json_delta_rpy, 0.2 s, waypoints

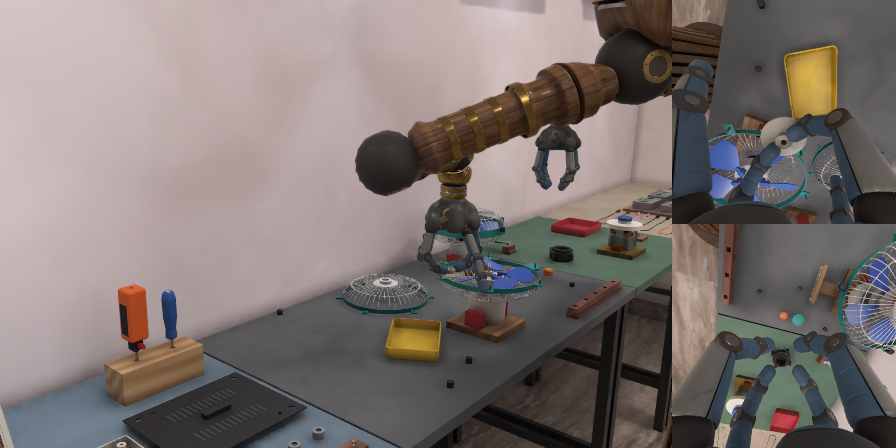R 534 -521 298, -1 0 -100, 86 -50 -1, 44, tips 0 -32 179, 32 0 179, 0 32 179, -32 0 179. L 480 155 181, 0 0 -100, 39 92 0, 18, tips 0 18 163, 126 0 172, 0 -20 163, -127 0 171. Base. Camera -298 1415 653, 65 -72 -24, -74 -67 0

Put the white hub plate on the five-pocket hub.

{"right": {"position": {"x": 0.0, "y": -0.3, "z": -0.1}, "thumb": {"thumb_x": 0.0, "thumb_y": -0.2, "thumb_z": -0.1}, "index": {"index_x": -0.3, "index_y": 0.0, "index_z": 0.3}, "middle": {"middle_x": 0.0, "middle_y": 0.3, "middle_z": 0.4}, "ring": {"ring_x": -0.4, "ring_y": 0.0, "ring_z": 0.2}}, "left": {"position": {"x": -3.5, "y": -59.3, "z": 18.4}, "rotation": {"roll": -0.3, "pitch": 0.0, "yaw": -0.1}, "grip": 0.02, "thumb": {"thumb_x": 0.0, "thumb_y": -2.5, "thumb_z": -1.5}, "index": {"index_x": -0.1, "index_y": 0.0, "index_z": 0.1}, "middle": {"middle_x": -0.1, "middle_y": 3.4, "middle_z": -2.1}, "ring": {"ring_x": 0.4, "ring_y": 0.0, "ring_z": 0.2}}, "base": {"forward": 0.1, "left": 0.1, "turn_left": 0.0}}
